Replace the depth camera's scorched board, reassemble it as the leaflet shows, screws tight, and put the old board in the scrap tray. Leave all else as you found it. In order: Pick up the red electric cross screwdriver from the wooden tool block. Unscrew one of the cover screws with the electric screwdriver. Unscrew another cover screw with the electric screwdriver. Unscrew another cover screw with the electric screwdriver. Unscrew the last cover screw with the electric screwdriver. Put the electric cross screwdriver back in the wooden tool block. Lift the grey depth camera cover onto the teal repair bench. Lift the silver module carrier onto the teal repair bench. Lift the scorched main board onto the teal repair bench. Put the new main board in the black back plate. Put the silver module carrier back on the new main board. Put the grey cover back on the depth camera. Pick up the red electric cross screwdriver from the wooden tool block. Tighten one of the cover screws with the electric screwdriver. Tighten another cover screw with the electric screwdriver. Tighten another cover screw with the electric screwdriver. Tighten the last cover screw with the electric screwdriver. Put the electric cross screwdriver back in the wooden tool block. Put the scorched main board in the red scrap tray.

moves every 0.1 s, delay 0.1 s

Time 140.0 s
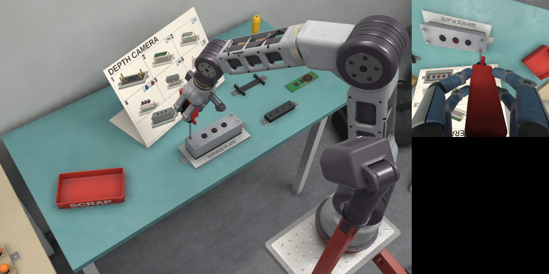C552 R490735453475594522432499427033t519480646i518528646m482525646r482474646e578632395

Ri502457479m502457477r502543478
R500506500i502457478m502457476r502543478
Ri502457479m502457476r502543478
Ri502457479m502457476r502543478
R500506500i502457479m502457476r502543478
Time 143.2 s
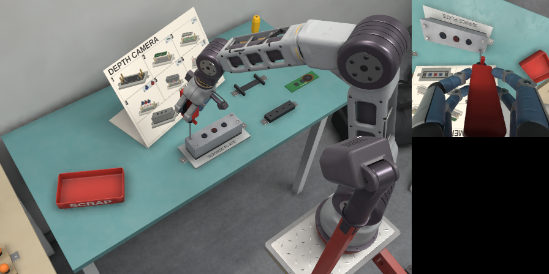C552 R490734453474594520438499422033t519479646i518528645m482525646r482474646e578632395

R509488489499501500500i502457479m502457476r502543478
R511493484499505500500i502457479m502457476r502543478
R511497484500507500500i502457479m502457476r502543478
R506499490i502457479m502457476r502543478
R502499497500501500500i502457479m502457476r502543478
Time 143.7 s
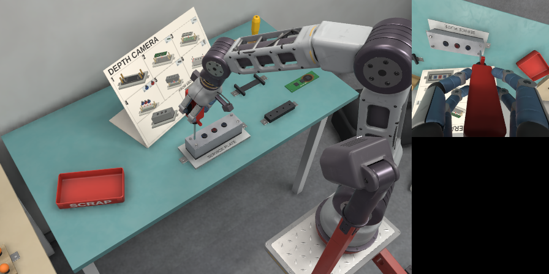C552 R494730447475594521433499426033t519479646i518528646m482525646r482474646e585630390

Ri502457479m502457476r502543478
Ri502457479m502457476r502543478
R500500500i502457479m502457476r502543478
R501502500i502457479m502457476r502543478
R501504500i502457479m502457476r502543478
R501505500i502457479m502457476r502543478
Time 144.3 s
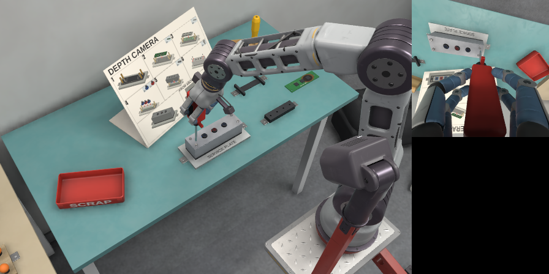C552 R495730446475594522432499427033t519479646i518528646m482525646r482474646e585630390

R500507500i502457479m502457476r502543478
R500507500i502457479m502457476r502543478
R500507500i502457479m502457476r502543478
R500506500i502457479m502457476r502543478
R500506500i502457479m502457476r502543478
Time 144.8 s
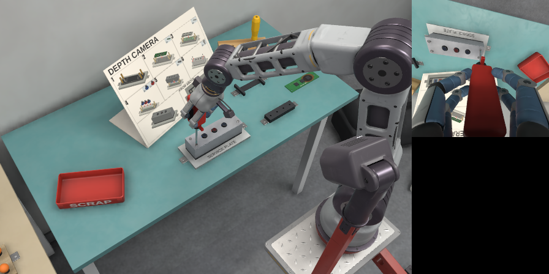C552 R495734446475594522432499427033t519479646i518528646m482525646r482474646e584630390

R500506500i502457479m502457476r502543478
R500507500i502457479m502457476r502543478
Ri502457479m502457476r502543478
R501507500i502457479m502457476r502543478
Ri502457479m502457476r502543478
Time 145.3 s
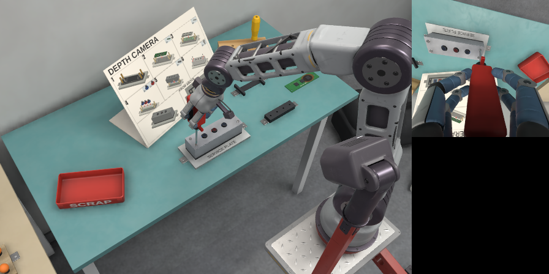C552 R495734446475594522432499427033t519479646i518528645m482525645r482474646e584630391

Ri502457479m502457476r502543478
Ri502457480m502457477r502543478
Ri502457480m502457477r502543478
Ri502457479m502457476r502543478
Ri502457479m502457476r502543478
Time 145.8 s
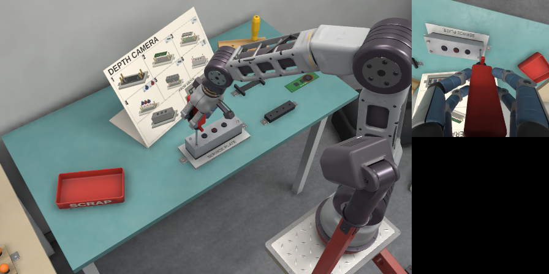C552 R495735446475594522432499427033t519479646i518528645m482525645r482474646e584630391

Ri502457479m502457476r502543478
Ri502457479m502457476r502543478
R500506500i502457479m502457476r502543478
Ri502457479m502457476r502543478
Ri502457480m502457477r502543478
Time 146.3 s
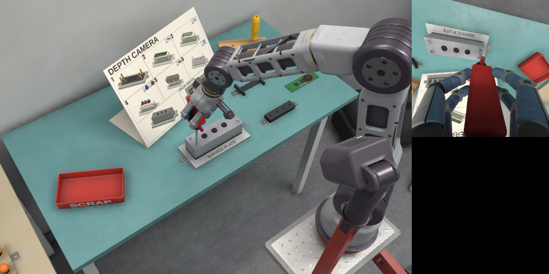C552 R495735446475594522432499427033t519479646i518528645m482525645r482474646e583630391

Ri502457480m502457477r502543478
R500506500i502457479m502457476r502543478
Ri502457479m502457476r502543478
R501506500i502457479m502457476r502543478
Ri502457480m502457477r502543478
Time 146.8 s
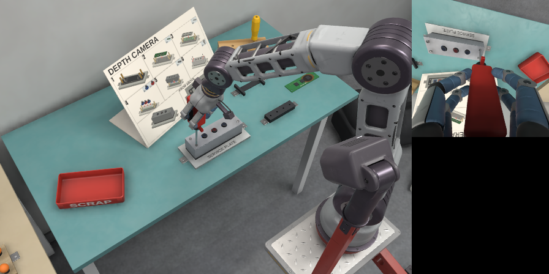C552 R495735446475594522432499427033t519479646i518528645m482525645r482474646e583630391

Ri502457480m502457477r502543478
R500506500i502457479m502457476r502543478
Ri502457479m502457476r502543478
Ri502457479m502457476r502543478
R501506500i502457480m502457477r502543478
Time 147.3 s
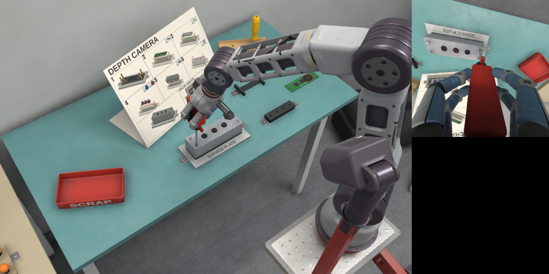C552 R495735446475594522432499427033t519479646i518528645m482525645r482474646e583630391

Ri502457480m502457477r502543478
R500506500i502457480m502457477r502543478
R500506500i502457479m502457476r502543478
Ri502457479m502457476r502543478
Ri502457480m502457477r502543478
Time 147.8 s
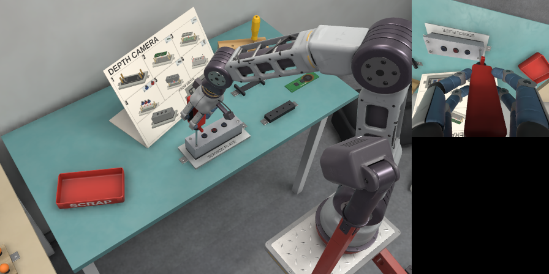C552 R495735446475594522432499427033t519479646i518528645m482525645r482474646e583630391

Ri502457480m502457477r502543478
Ri502457480m502457477r502543478
Ri502457480m502457477r502543478
Ri502457480m502457477r502543478
Ri502457480m502457477r502543478
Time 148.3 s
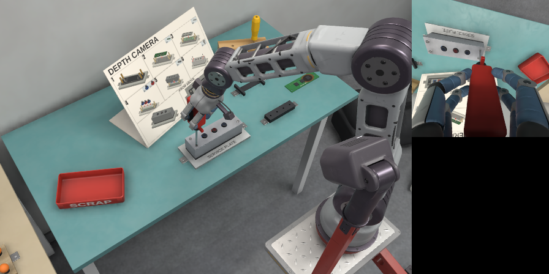C552 R495736446475594522433499426033t518479646i518528645m482525646r482474646e583630391

Ri502457480m502457477r502543478
Ri502458480m502457477r502543478
Ri502458480m502457477r502543478
Ri502458480m502457477r502543478
Ri502458480m502457477r502543478
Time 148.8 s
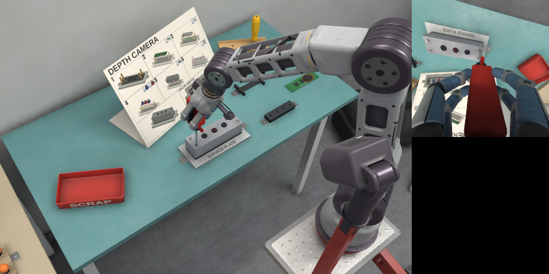C552 R495736446475594522434499425033t518479646i518528645m482525646r482474646e583630391

Ri502458480m502457477r502543478
R501503501499500500500i502458480m502457477r502543478
R501499501499496500500i502458480m502457477r502543478
R501494500500496500500i502458480m502457477r502543478
R501490500i502457479m502457476r502543477
R503486502i502457479m502457476r502543477
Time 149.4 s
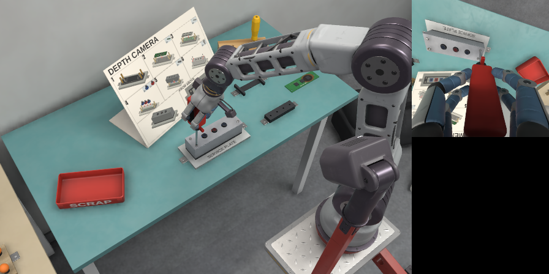C552 R495735446474595520438499422033t518479646i518528646m482525646r482474646e584630391

R508487506500500500500i502457479m502457476r502543477
R519489513500500500500i502457479m502457476r502544477
R531494522500502500500i502457479m502457476r502544477
R539498528500503500500i502457479m502457476r502543477
R542500530500503500500i502457479m502457476r502543477
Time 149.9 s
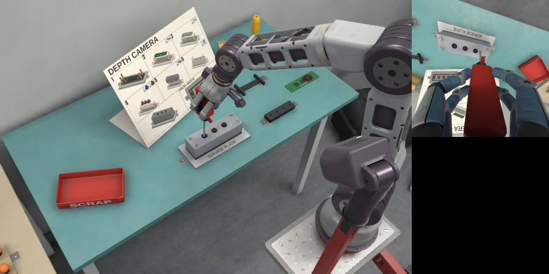C552 R504729452474594520437499422033t519479646i518528646m482525646r482474646e590629389

R542499530i502457479m502457476r502543477
R541500529501502499500i502457479m502457476r502543477
R535499524501503499500i502457479m502457476r502544477
R526499518500503500500i502457479m502457476r502544477
R516499511500503500500i502457479m502457476r502544477
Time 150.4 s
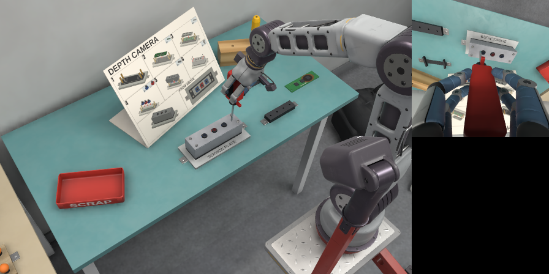C552 R526730467474594521434499425033t519479646i518528646m482525646r482474646e595629387

R507499505i502457479m502457476r502543477
Ri502457479m502457476r502544477
R500500500i502457479m502457476r502544477
Ri502457479m502457476r502544477
Ri502457479m502457476r502544477
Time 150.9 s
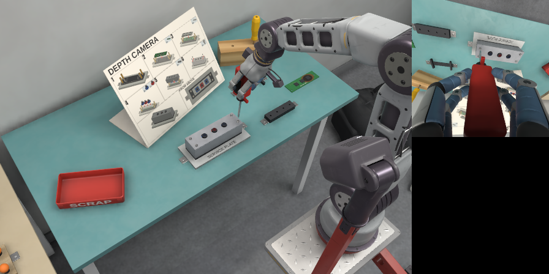C552 R530730470475594522432498427033t519479646i518528646m482525646r482474646e596629387

Ri502457479m502457476r502544477
R500501500i502457479m502457476r502544477
R500504500i502457479m502457476r502544477
R500506500i502457479m502457476r502544477
R500507500i502457479m502457476r502544477
R500507500i502457479m502457476r502544477
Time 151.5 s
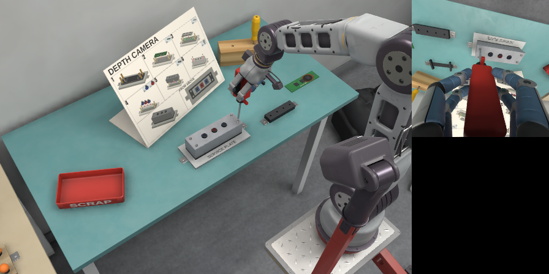C552 R530732470475594522432498427033t519479646i518528646m482525646r482474646e595629388

R500507500i502457479m502457476r502544477
R500506500i502457479m502457476r502544477
R500506500i502457479m502457476r502544477
R500508500i502457479m502457476r502544477
R501509499i502457479m502457476r502543477
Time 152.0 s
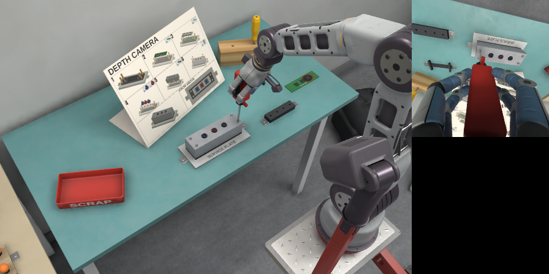C552 R530734471474594522432499427033t518479645i518528645m482525645r482474646e594629389

Ri502457479m502457477r502543477
Rt500529486i500457480m500458479
hold
hold
R500508500
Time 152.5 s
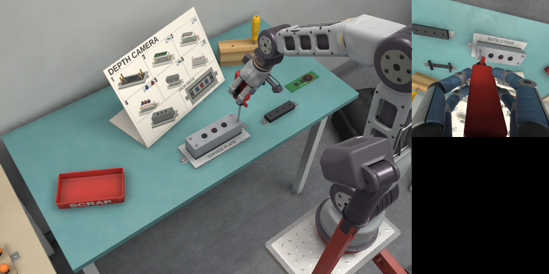C552 R530735470474594522432498427033t519480645i518528645m482525645r482474646e594629389

hold
hold
R500507500
hold
hold
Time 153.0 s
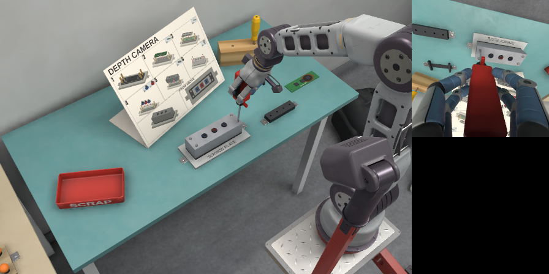C552 R530735470474594522432498427033t519480645i518528645m482525645r482474646e594629389

hold
hold
hold
hold
hold
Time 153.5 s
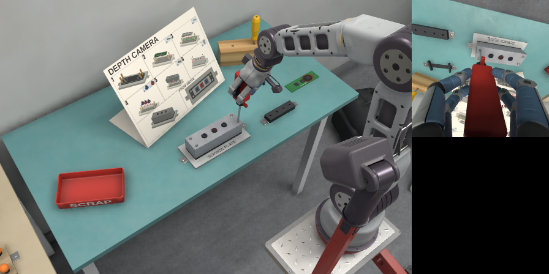C552 R530735470474594522432498427033t519480645i518528645m482525645r482474646e594629389

hold
R500506500
hold
R500506500
hold
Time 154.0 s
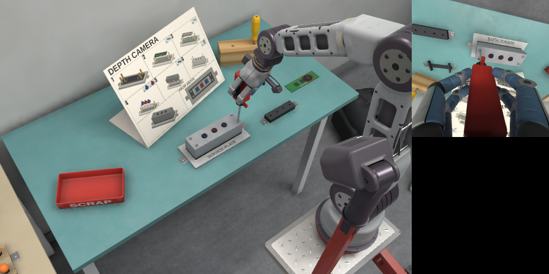C552 R530735470474594522432498427033t519480645i518528645m482525645r482474646e594629390

hold
R500506500
hold
R500506499
hold
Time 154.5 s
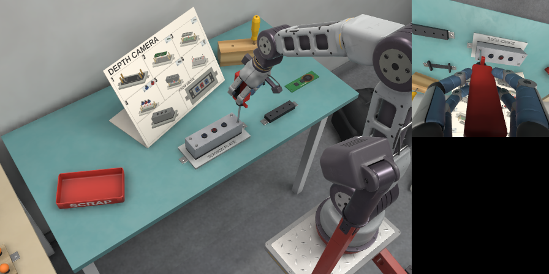C552 R530735470474594522432498427033t519480645i518528645m482525645r482474646e594629390

R500506500
hold
hold
hold
hold
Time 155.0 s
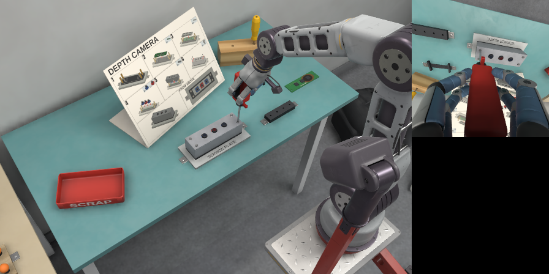C552 R530735470474594522432499427033t519480645i518528646m482525646r482475646e594629390

hold
hold
hold
hold
hold
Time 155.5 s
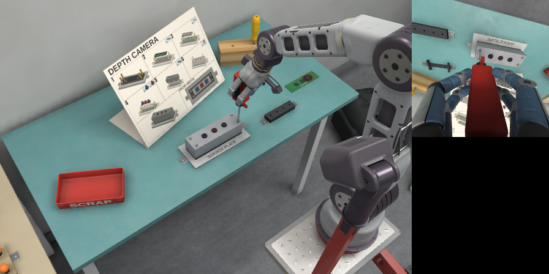C552 R529735470474594522433499426033t518479645i518528646m482526646r482475646e594629390

R501501501500498500500
R501497501500495500500
R501493500500497500500i500457479m500457477
R500489501
R497486505500500500500
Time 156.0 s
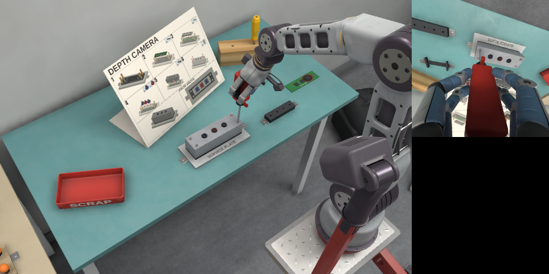C552 R530734470473594520437499422033t519480645i518529646m482525646r482475646e594629390

R492488511500501500500
R489492515500504500500
R488497516500507500500
R492499510500505500500
R497499503500502500500
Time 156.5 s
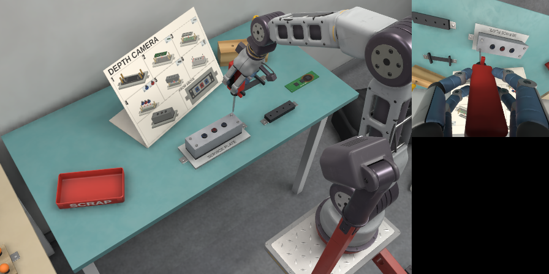C552 R525730477475594521432499426033t519480645i518529646m482525646r482475646e592629393

hold
hold
R500500500
R500502500
R500504499
R500506499
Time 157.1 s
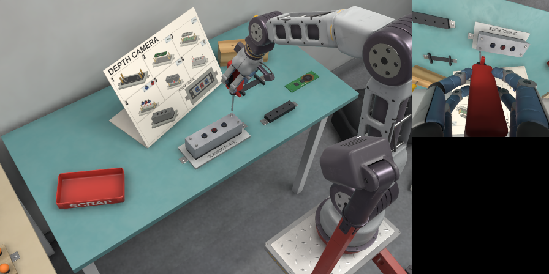C552 R525731477475594522432499427033t519480645i518529646m482525646r482475646e591630394

R500507500
R500507500
R500507500
R500506500
R501506500
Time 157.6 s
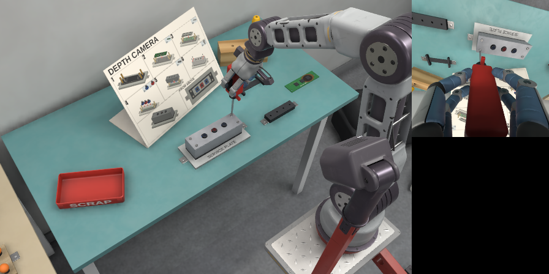C552 R524734477475594522432499427033t519480645i518529646m482525646r482475646e590630396

R501507500
R500507500
hold
hold
hold
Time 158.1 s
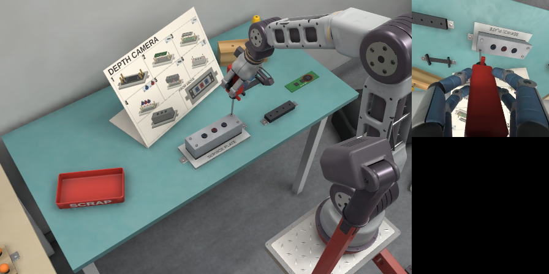C552 R525734477475594522432499427033t519480645i518529646m482525646r482475646e590630396

hold
hold
hold
hold
hold
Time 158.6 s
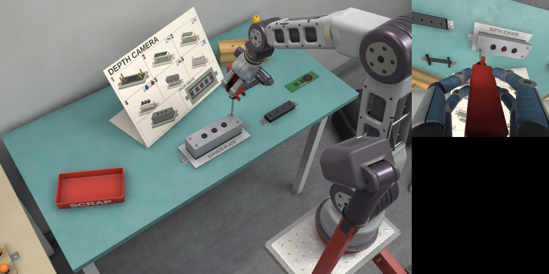C552 R525735477475594522432499427033t519480645i518529646m482525646r482475646e590630396

hold
R500506500
hold
hold
R500506500
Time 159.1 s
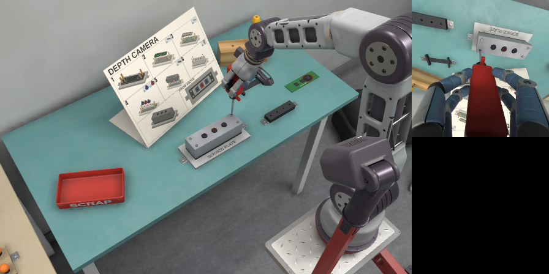C552 R524735477475594522432499427033t519480645i518529646m482525646r482475646e590630396

hold
hold
R500506500
hold
hold
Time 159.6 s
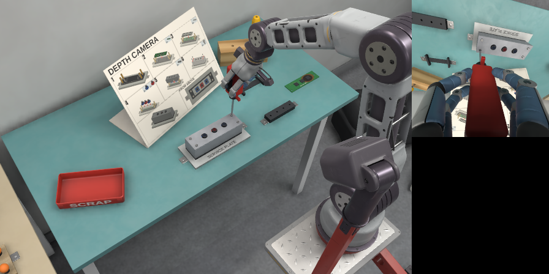C552 R524735477475594522432499427033t519480645i518529646m482525646r482475646e589630396

R500506500
hold
hold
R501506500
hold
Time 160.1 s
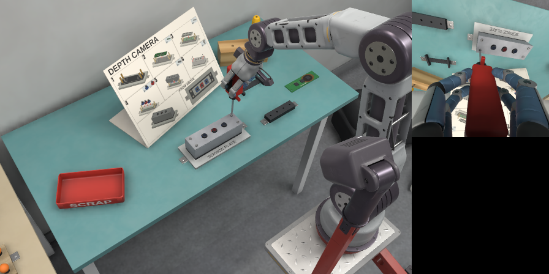C552 R524735477475594522432499427033t519480645i518529646m482525646r482475646e589630396

R500506500
hold
hold
hold
hold
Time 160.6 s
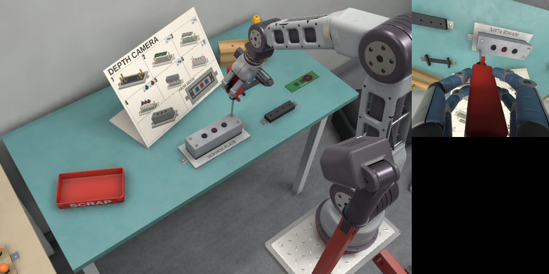C552 R525736477475594522432499427033t519480645i518529646m482525646r482475646e589630396

hold
hold
hold
hold
R501505500
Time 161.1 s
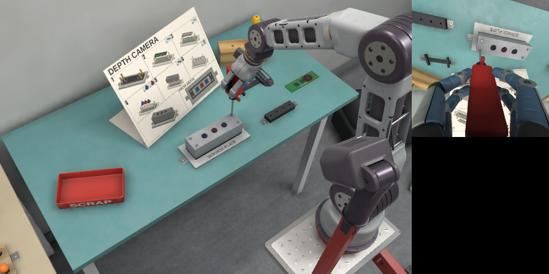C552 R524736477475594522433499426033t519480645i518528646m482526646r482475646e589630396

hold
hold
R501500500500498500500
R501496500500495500500
R501492500
R500487502
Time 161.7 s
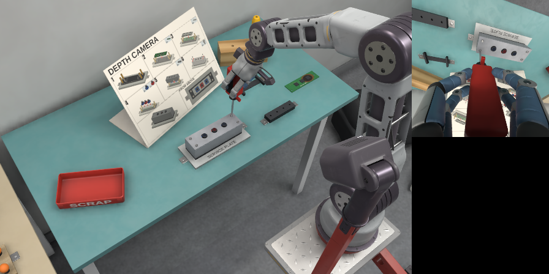C552 R525735477474594520437499423033t519480645i518528646m482525646r482475646e589630396

R501486508500501500500
R501487517500503500500
R501490532500506500500
R501494544500508500500
R502498550499510500500
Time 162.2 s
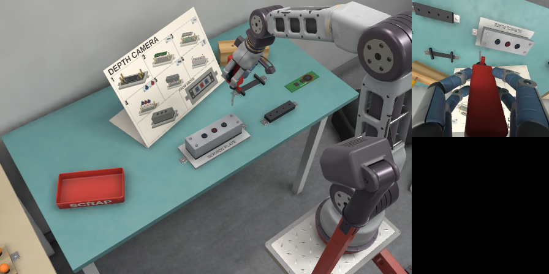C552 R525729485475594521433499425033t519480645i518529646m482525646r482475646e589631399

R502498552500510500500
R502499553500510500500
R502498552500510500500
R503498552501510500500
R502498552501510500500
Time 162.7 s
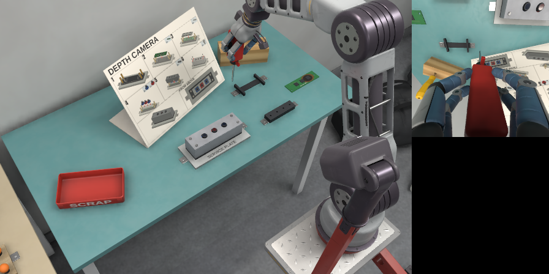C552 R527729514479595524421498439033t519480645i518528646m482525646r482475646e581637419

R502499552500509500500
R502499552500508500500
R502498553501508500500
R502499552501508500500
R502500550500508500500
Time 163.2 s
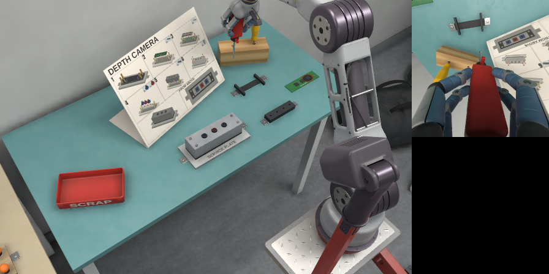C552 R528728543484595527412498453033t519480645i518529646m482525646r482475646e575650440

R502500547500507500500
R501501537501506500500
R501502526501504500500t499527487i500456478m500457476r500543478
R500500513501502500500
R500500504
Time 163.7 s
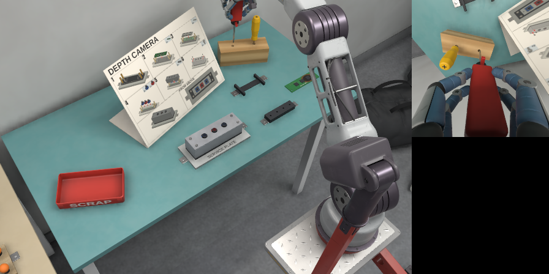C552 R530729565488595529407499464033t519480645i518528646m482525646r482475646e571668458

hold
hold
R500503500
R500507500
R499509500
